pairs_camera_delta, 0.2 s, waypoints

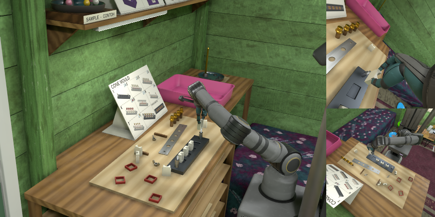R 181 56 1715, -6 91 40, 54 -31 78, 15, tips 13 19 104, 13 57 105, 5 37 54. Base. Camera 854, 5 -92 -39

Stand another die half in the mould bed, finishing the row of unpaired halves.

position x=-24 y=+50 z=-4 rotation rx=+0.0 ry=-7.0 rz=-2.7 grip=-15 thumb thumb_x=+0 thumb_y=+11 thumb_z=-3 index index_x=+2 index_y=-10 index_z=-2 middle middle_x=+0 middle_y=+1 middle_z=-1 | base forward=+0 left=+0 turn_left=+0.0
